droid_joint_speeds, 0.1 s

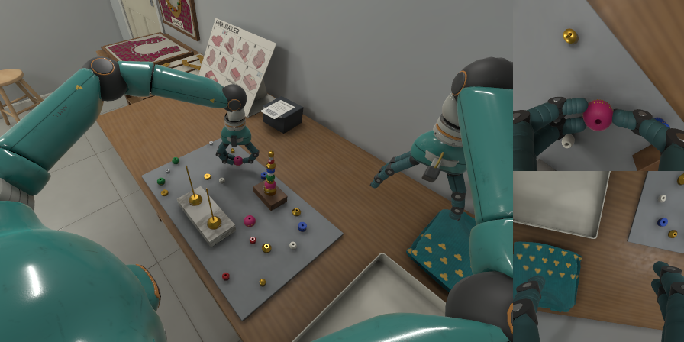R joints 117 71 -66 68 97 -107 -65, 596 -343 224, 0 1 -100, 0 100 1, 126, tips 0 -75 146, 12 74 147, -12 74 147. L joints 127 47 -109 73 -66 70 -16, 613 138 38, 0 1 -100, 49 -87 -1, 25, tips 0 22 129, 12 -19 131, -12 -20 131. Torso joints 385. Base. Camera 135 -301 642, 56 43 -71, 59 -80 -2

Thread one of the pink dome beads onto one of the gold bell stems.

[-0.01, 0.00, 0.00, 0.00, 0.00, 0.01, -0.01, 0.00, 0.000, 0.000, 0.000, 0.000, 0.000, 0.000, 0.000, 0.000, 0.000, 0.56, 0.49, -0.05, 1.01, 0.07, 0.11, 0.52, 0.83, 0.000, 0.000, 0.000, 0.000, 0.000, 0.000, 0.000, 0.000, 0.000, 0.002, 0.000, 0.000, 0.00]
